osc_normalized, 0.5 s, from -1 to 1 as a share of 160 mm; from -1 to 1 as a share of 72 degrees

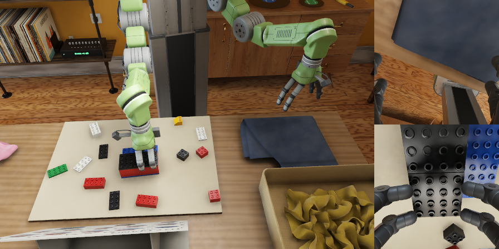R 496 -239 67, -1 3 -100, -99 12 2, 51, tips 18 -32 130, 18 35 134, -18 36 134, -18 -32 132. L 427 327 143, 0 0 -100, 20 -98 0, 126, tips 18 74 147, 18 -74 147, -18 -74 147, -18 74 147. Base. Camera 1119 -236 824, -69 15 -71, 23 97 -2

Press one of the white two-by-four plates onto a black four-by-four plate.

[0.002, -0.001, 0.069, 0.000, 0.000, 0.000, 0.01, 0.000, -0.034, 0.054, 0.000, 0.025, 0.030, 0.000, 0.010, 0.024, 0.000, -0.033, 0.044, 0.000, 0.000, 0.000, 0.000, 0.000, 0.000, -1.00, 0.000, 0.000, 0.000, 0.000, 0.000, 0.000, 0.000, 0.000, 0.000, 0.000, 0.000, 0.000, 0.000, 0.000, 0.000]
